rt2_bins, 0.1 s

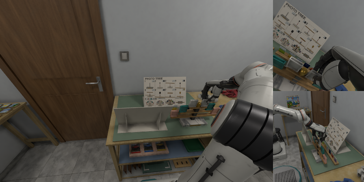R 503 -407 234, 3 0 -100, 100 -7 3, 10, tips 21 50 176, 33 81 178, 9 82 178, -15 61 80, -31 59 72. Base. Camera 30 147 636, 84 -8 -53, -9 -100 0

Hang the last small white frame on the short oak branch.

0 128 128 131 128 128 128 233 128 126 128 128 130 128 128 129 128 128 128 128 128 128 128 128 128 128
